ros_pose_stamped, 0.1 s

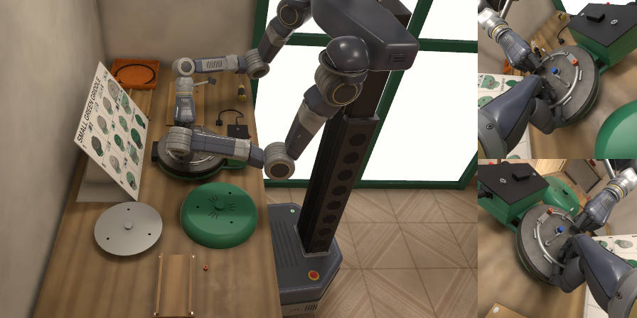R 442 -114 57, 0 0 -100, 3 100 0, 7, tips 18 32 106, 18 65 107, 6 43 74, -10 40 65, -21 39 59. L 460 49 57, 0 0 -100, 17 99 0, 9, tips 18 -31 106, 17 -66 108, 7 -44 74, -10 -41 64, -21 -39 59. Base. Camera 544 1090 1092, -17 -70 -69, -98 17 8
right_pose: {position: {x: 0.4421, y: -0.1139, z: 0.0565}, orientation: {x: -0.016, y: -1.000, z: 0.000, w: 0.001}}
right_gripper: {position: 0.0072}
right_thumb: {thumb_x: 0.0178, thumb_y: 0.0320, thumb_z: 0.1056}
right_index: {index_x: 0.0176, index_y: 0.0651, index_z: 0.1072}
right_middle: {middle_x: 0.0059, middle_y: 0.0433, middle_z: 0.0736}
right_ring: {ring_x: -0.0100, ring_y: 0.0400, ring_z: 0.0648}
right_little: {little_x: -0.0215, little_y: 0.0390, little_z: 0.0586}
left_pose: {position: {x: 0.4597, y: 0.0495, z: 0.0567}, orientation: {x: -0.083, y: -0.997, z: -0.002, w: 0.001}}
left_gripper: {position: 0.0087}
left_thumb: {thumb_x: 0.0178, thumb_y: -0.0311, thumb_z: 0.1059}
left_index: {index_x: 0.0174, index_y: -0.0656, index_z: 0.1076}
left_middle: {middle_x: 0.0067, middle_y: -0.0439, middle_z: 0.0736}
left_ring: {ring_x: -0.0099, ring_y: -0.0413, ring_z: 0.0644}
left_little: {little_x: -0.0211, little_y: -0.0386, little_z: 0.0591}
base: {forward: 0.0000, left: 0.0000, turn_left: 0.000}

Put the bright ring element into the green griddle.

right_pose: {position: {x: 0.4425, y: -0.1142, z: 0.0721}, orientation: {x: -0.016, y: -1.000, z: 0.001, w: 0.000}}
right_gripper: {position: 0.0000}
right_thumb: {thumb_x: 0.0188, thumb_y: 0.0422, thumb_z: 0.1015}
right_index: {index_x: 0.0196, index_y: 0.0547, index_z: 0.1031}
right_middle: {middle_x: 0.0059, middle_y: 0.0433, middle_z: 0.0709}
right_ring: {ring_x: -0.0100, ring_y: 0.0400, ring_z: 0.0617}
right_little: {little_x: -0.0208, little_y: 0.0393, little_z: 0.0563}
left_pose: {position: {x: 0.4599, y: 0.0492, z: 0.0733}, orientation: {x: -0.083, y: -0.997, z: -0.002, w: 0.000}}
left_gripper: {position: 0.0083}
left_thumb: {thumb_x: 0.0179, thumb_y: -0.0311, thumb_z: 0.1060}
left_index: {index_x: 0.0175, index_y: -0.0644, index_z: 0.1080}
left_middle: {middle_x: 0.0066, middle_y: -0.0441, middle_z: 0.0734}
left_ring: {ring_x: -0.0099, ring_y: -0.0411, ring_z: 0.0656}
left_little: {little_x: -0.0207, little_y: -0.0387, little_z: 0.0594}
